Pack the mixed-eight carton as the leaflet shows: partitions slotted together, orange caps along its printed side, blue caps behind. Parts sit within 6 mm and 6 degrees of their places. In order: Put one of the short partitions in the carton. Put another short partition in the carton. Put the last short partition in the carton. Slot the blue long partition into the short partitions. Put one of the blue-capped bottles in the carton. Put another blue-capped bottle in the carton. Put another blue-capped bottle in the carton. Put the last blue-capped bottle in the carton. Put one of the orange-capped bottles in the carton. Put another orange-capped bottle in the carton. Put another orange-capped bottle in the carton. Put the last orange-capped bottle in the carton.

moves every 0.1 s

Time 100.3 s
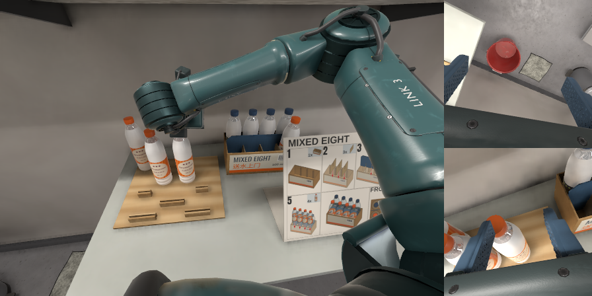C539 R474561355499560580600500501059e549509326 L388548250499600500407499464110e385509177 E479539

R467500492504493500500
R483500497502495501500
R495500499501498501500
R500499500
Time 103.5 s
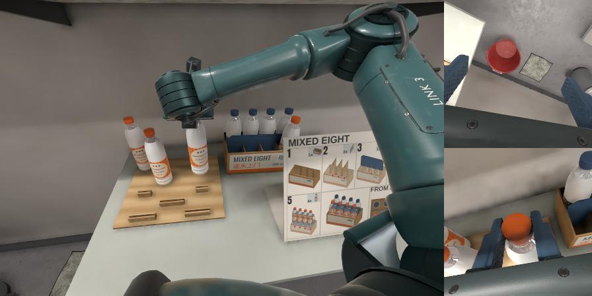C539 R483556360494558581600500507031e557509325 L388548250499600500407499464110e385509177 E479539

R547476492501500500500e550490488
R548478495e552493485
R549479500e554499483
R550482506e554506481
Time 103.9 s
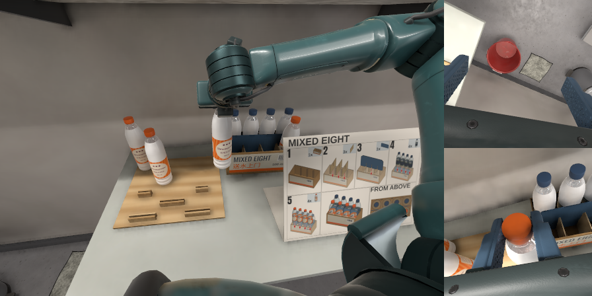C539 R503548359494558581600500507031e579506320 L388548250499600500407499464110e385509177 E479539

R551484511e553513479
R549487515e550518478
R549490519e546521477
R547494522e540523477
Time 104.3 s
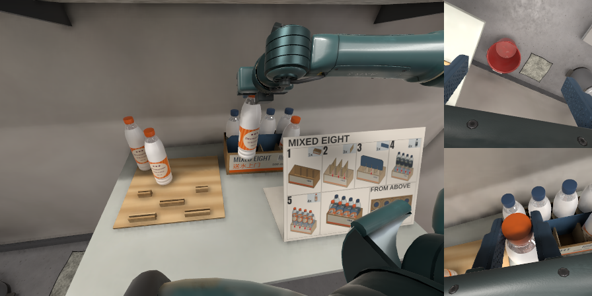C539 R524543366494557582600500507031e600514310 L388548250499600500407499464110e385509177 E479539

R546496524e534524478
R545498524e529524479
R542498523e523521481
R533500519
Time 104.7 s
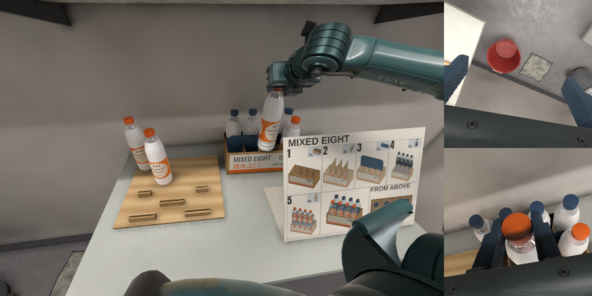C539 R543543377494557582600500507031e613523301 L388548250499600500407499464110e385509177 E479539

R523500514
R511499507
R503498501
hold
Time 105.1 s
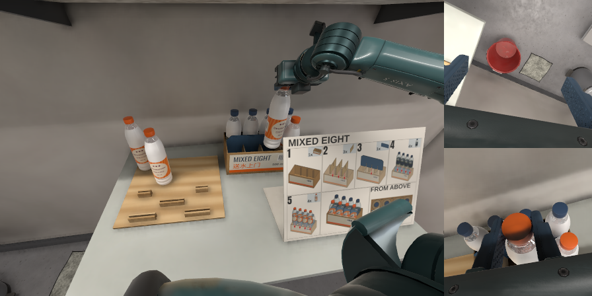C539 R547543379494557582600500507031e615526299 L388548250499600500407499464110e385509177 E479539

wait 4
R499498499
hold
hold
hold
R502501503
R504504506
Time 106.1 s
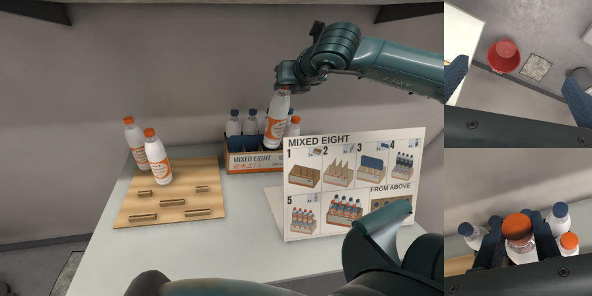C539 R547543380494557582600500507031e615526299 L388548250499600500407499464110e385509177 E479539

R504504506
R502504504
R501507502
R501512500
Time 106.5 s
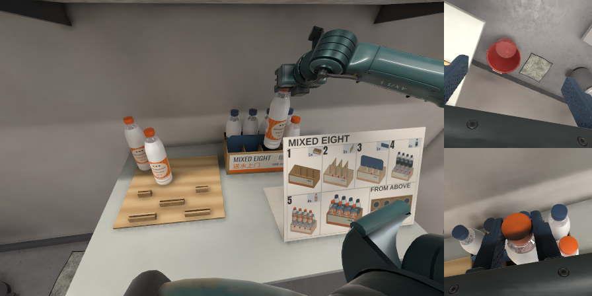C539 R548546382494557582600500507031e615528299 L388548250499600500407499464110e385509177 E479539

R500517499
R500522499
R500528499
R500533499
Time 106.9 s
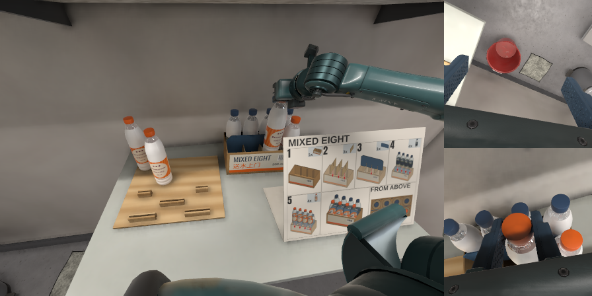C539 R548556382494557582600500507031e616531298 L388548250499600500407499464110e385509177 E479539

R500535499
R500532499
R500527499e498502502
R500521499e498500502
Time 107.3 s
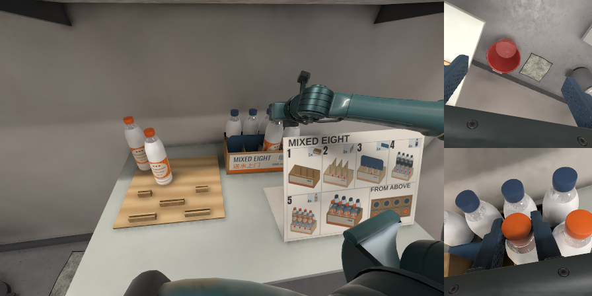C539 R548569382494557582600500507031e617533299 L388548250499600500407499464110e385509177 E479539

R500513499
R500508498
R500503499
hold
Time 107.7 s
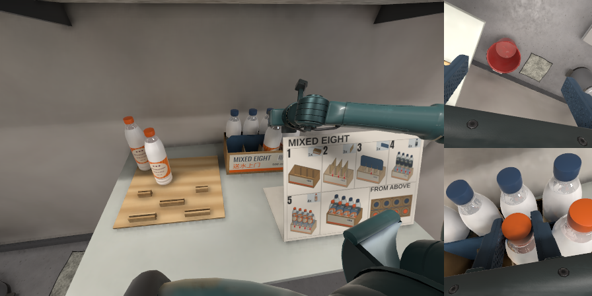C539 R548574382494557582600500507031e616534299 L388548250499600500407499464110e385509177 E479539

hold
R500502500499500500521
R500500500
R500499500
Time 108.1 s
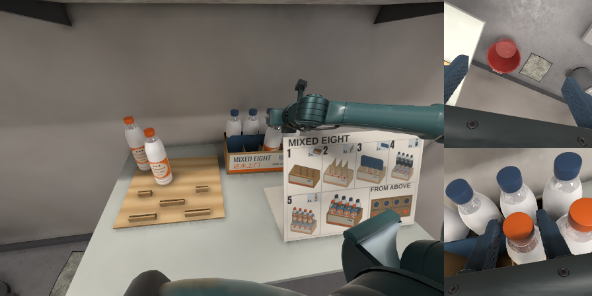C539 R548574382494558582600500507047e616534299 L388548250499600500407499464110e385509177 E479539

R500496499
R501490494
R501483488
R491479485498500500500
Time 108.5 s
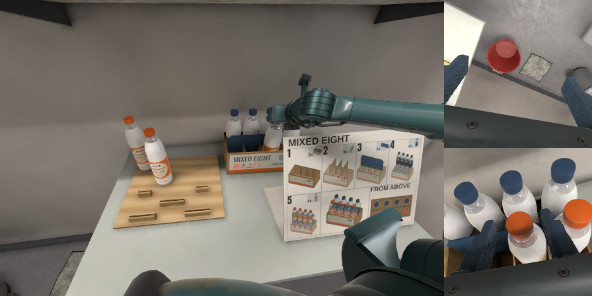C539 R548570379494558582600500507052e618534297 L388548250499600500407499464110e385509177 E479539

R478478485496500500507
R462482486493500499500
R452487487492500499500e464467533
R446491488492500499500e457465534
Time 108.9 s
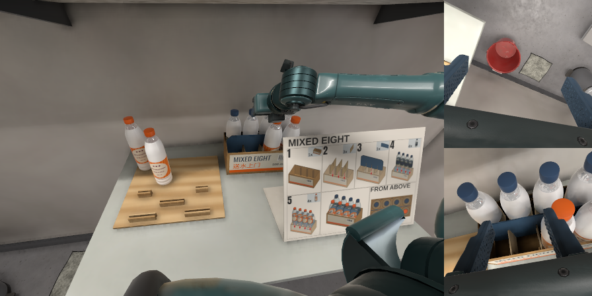C539 R531562373495565575600500507059e609525306 L388548250499600500407499464110e385509177 E479539

R445492488492500500500e453469531
R446495487494500500500e452476527
R446495486496500500500e450479523
R446497485e449483520
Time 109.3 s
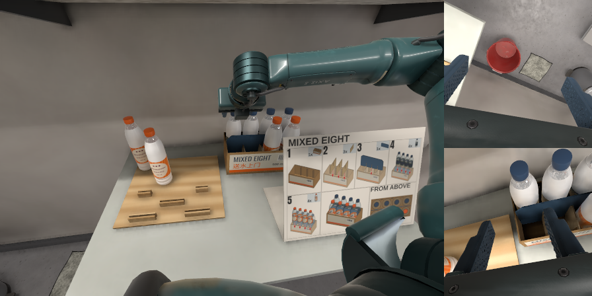C539 R508560367495571570600500507059e588513318 L388548250499600500407499464110e385509177 E479539

R445497485e447485517
R445498485e446488513
R446499485e445491509
R446499485e445492505
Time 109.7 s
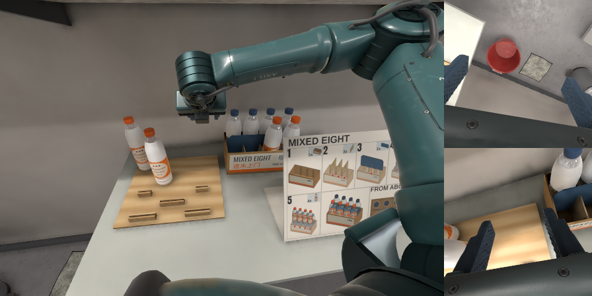C539 R485559360496571570600500507059e565508324 L388548250499600500407499464110e385509177 E479539

R446499486501500500500
R446501486502500500500
R446502487504500501500
R446503488507499501500
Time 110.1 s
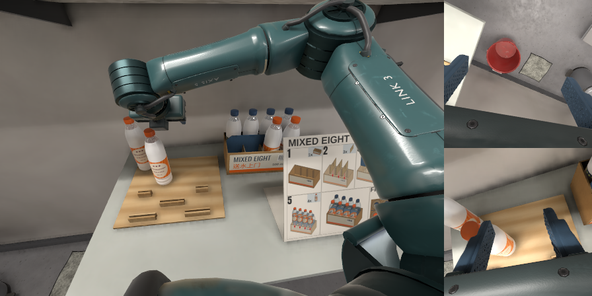C539 R465560355496569572600500506059e541507324 L388548250499600500407499464110e385509177 E479539

R448504488510499501500
R457504490510499501500
R468503493509500501500
R484501498506500501500
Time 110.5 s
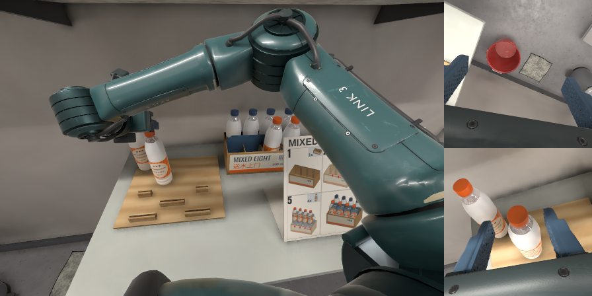C539 R445561350495558581600500506059e522510319 L388548250499600500407499464110e385509177 E479539

hold
R500500501
hold
R500501501500500500496
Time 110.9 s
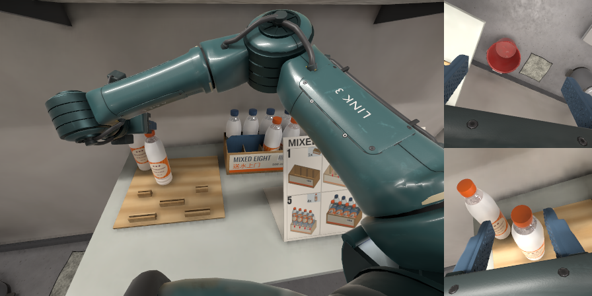C539 R445561351494557582600500507059e521511319 L388548250499600500407499464110e385509177 E479539

R500506505
R501512511
R500520517500500499500
R499524520e498513504
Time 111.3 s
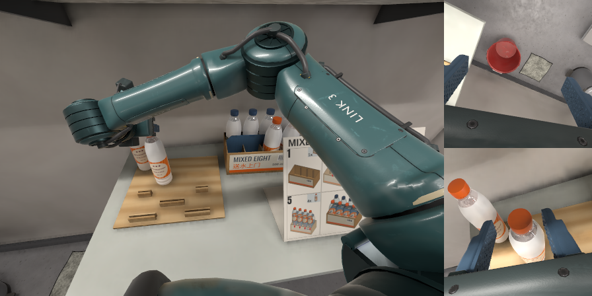C539 R445566355495557582600500507055e520514320 L388548250499600500407499464110e385509177 E479539

R499521516e498511503
R500514511500499500460e499507502
R500509506500499500460
R500504503500500500460
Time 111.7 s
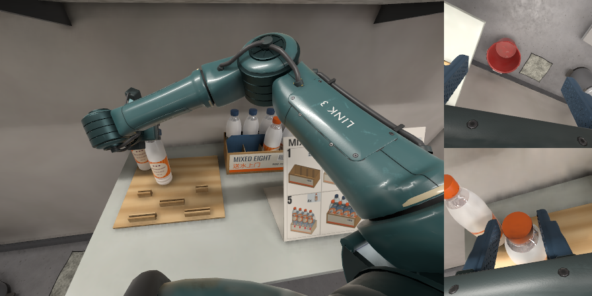C539 R445573360494557582600499507040e520517321 L388547250499600500407499464110e385509177 E479539

R500501501500500500460
R500500500500500500465
hold
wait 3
R500491500
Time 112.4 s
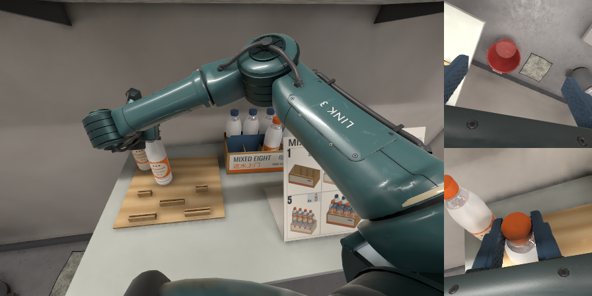C539 R445573360494557582600500507031e520517321 L388547250499600500407499464110e385509177 E479539

R502481500
R512471503
R525469505501500501500
R538471508
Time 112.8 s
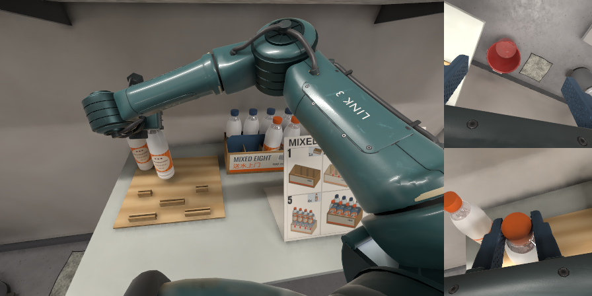C539 R450564362494558581600500507031e526512322 L388547250499600500407499464110e385509177 E479539

R545474509
R547477510
R547477510e549485501
R548478509e549487498
